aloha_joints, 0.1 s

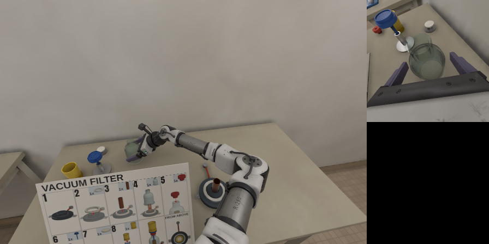R joints 51 77 -100 91 -59 39 -57, 819 142 62, 21 79 -58, 97 -25 0, 106. Torso joints 662. Base. Camera 255 -14 665, 77 -13 -62, -17 -99 0
[0.885, 1.351, -1.745, 1.590, -1.028, 0.688, -0.999, 0.96, 0.662, 0.000, 0.000, 0.000]

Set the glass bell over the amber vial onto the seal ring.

[0.871, 1.336, -1.750, 1.575, -1.039, 0.678, -1.001, 0.96, 0.663, 0.000, 0.000, -0.001]
